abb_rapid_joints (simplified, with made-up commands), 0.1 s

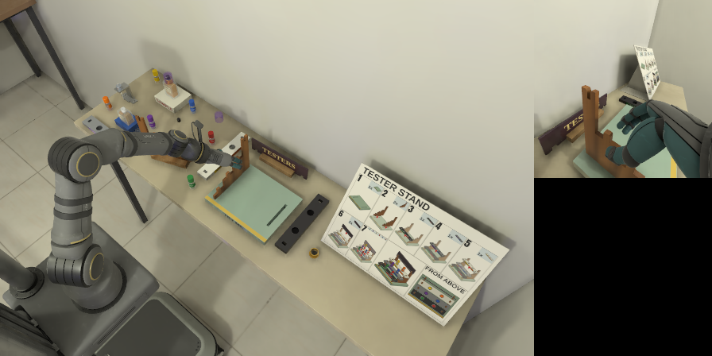R joints -32 32 -25 104 -63 31 158, 595 -13 133, 58 8 -81, 16 -99 2, 31, tips 13 18 104, 17 61 106, 4 61 105. Torso joints 583. Base. Camera 63 -589 1171, 44 36 -83, 64 -77 0
MoveAbsJ [-31.8,31.7,-25.3,104.3,-63.0,31.2,158.0], v10, fine, tool0;
g_MoveTo 31.1;
Set_thumb [12.9,17.6,104.2];
Set_index [17.5,61.2,105.6];
Set_middle [3.6,61.4,105.0];
Set_torso [583.1];
Set_base [0.0,0.0,0.0];

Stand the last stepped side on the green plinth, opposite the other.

MoveAbsJ [-32.7,20.9,-25.5,110.8,-65.5,28.0,151.6], v500, fine, tool0;
Set_thumb [13.0,17.3,104.2];
Set_index [17.4,61.3,105.5];
Set_middle [3.7,61.0,104.9];
Set_base [0.2,-0.1,0.0];
